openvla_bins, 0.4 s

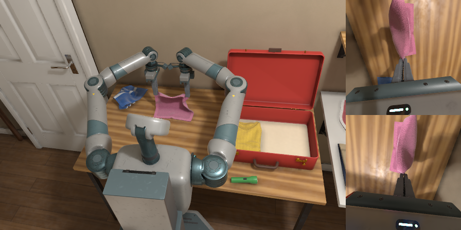R 87 -120 1708, 10 75 66, 22 -66 72, 2. L -102 -135 1753, 9 75 66, -22 66 -72, 4. Base. Camera 2050, -11 -69 -72

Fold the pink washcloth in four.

129 131 136 133 129 127 2 130 131 136 133 128 127 4 128 128 128
